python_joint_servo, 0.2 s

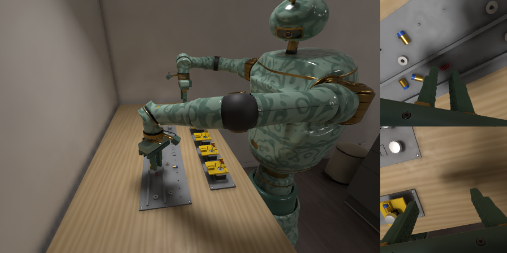R joints 90 74 -75 114 -130 119 0, 429 -374 147, -1 0 -100, 0 -100 0, 78. L joints 102 10 -112 61 128 -86 31, 596 79 49, 0 0 -100, 68 73 0, 18. Torso joints 282. Base. Camera 567 620 495, -16 -87 -47, -99 17 1
right.servo_j([1.579, 1.298, -1.317, 1.998, -2.266, 2.073, -0.007])
right.gripper.move(0.078)
left.servo_j([1.782, 0.177, -1.948, 1.073, 2.231, -1.503, 0.541])
left.gripper.move(0.018)
torso.move(0.282)
base.move(0.000, 0.000, 0.000)

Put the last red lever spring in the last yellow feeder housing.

left.servo_j([1.739, 0.183, -1.868, 1.051, 2.187, -1.564, 0.062])
